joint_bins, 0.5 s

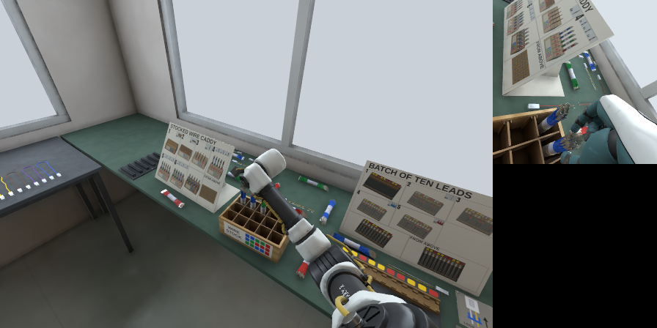R joints 23 39 95 22 -83 27, 521 -489 934, 0 0 -100, 89 -45 0, 17, tips 15 24 124, 16 70 126, 6 43 73, -10 41 64, -21 39 59. Torso joints 345. Base. Head -40 32. Camera 79 -63 1466, 63 -55 -55, -64 -76 2

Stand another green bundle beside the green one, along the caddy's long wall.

139 136 133 134 114 133 52 129 127 128 127 129 128 128 128 128 128 128 128 128 128 128 128 128 128 128 128 128
